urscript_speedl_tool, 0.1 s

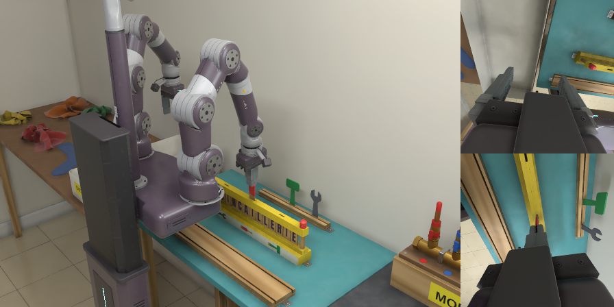R 51 814 1520, 0 98 18, 76 -12 64, 3. L -238 710 1896, 0 100 0, 64 0 -77, 94. Base. Camera 1860, -1 42 91, 100 2 0

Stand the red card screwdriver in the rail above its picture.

speedl(in_tool([-0.016, 0.012, 0.001, 0.00, 0.00, 0.00]), a=5) # right
rq_move(255) # right
speedl(in_tool([0.000, 0.000, 0.000, 0.00, 0.00, 0.00]), a=5) # left
rq_move(0) # left
set_base([0.000, 0.000, 0.00])
